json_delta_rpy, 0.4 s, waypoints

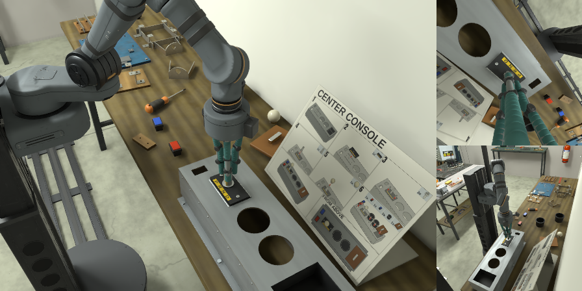R 406 -378 153, 2 -1 -100, -100 1 -2, 19. Base. Camera 58 -973 831, 36 67 -65, 88 -48 -1

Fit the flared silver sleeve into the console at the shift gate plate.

{"arm": {"position": {"x": 0.0, "y": 0.1, "z": -0.3}, "rotation": {"roll": 0.2, "pitch": 0.8, "yaw": 0.4}, "grip": 0.24}, "base": {"forward": 0.0, "left": -0.5, "turn_left": 0.0}}
